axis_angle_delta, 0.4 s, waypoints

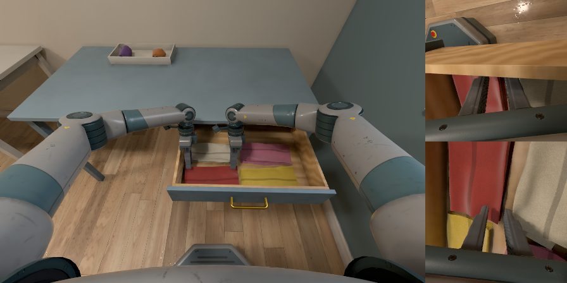R 552 -98 711, -38 0 -93, 93 -1 -38, 27. L 553 113 711, -38 0 -93, 93 0 -38, 27. Base. Head 0 52. Camera 132 0 1432, 61 0 -79, 0 -100 0

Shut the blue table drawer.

right position: 0.4 0.0 0.4; rotation: 0.19 -0.11 0.98 0.2
left position: 0.4 0.0 0.3; rotation: 0.68 0.50 0.54 0.1
base: 0.0 0.0 0.0
